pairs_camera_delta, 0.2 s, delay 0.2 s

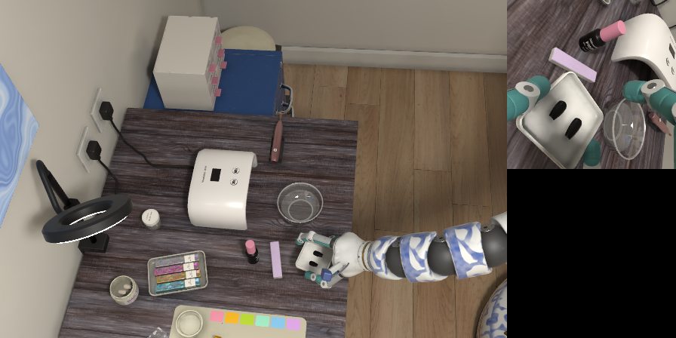R 129 181 1392, -66 4 75, 8 -99 13, 74, tips 0 -49 147, 35 20 147, -39 23 147. Camera 1382, -9 -53 -85

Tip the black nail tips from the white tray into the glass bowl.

position x=+1 y=-39 z=+23 rotation rx=-0.4 ry=-2.4 rz=-4.0 grip=-3 thumb thumb_x=+0 thumb_y=+2 thumb_z=+0 index index_x=+1 index_y=+1 index_z=+0 middle middle_x=+3 middle_y=-3 middle_z=+0
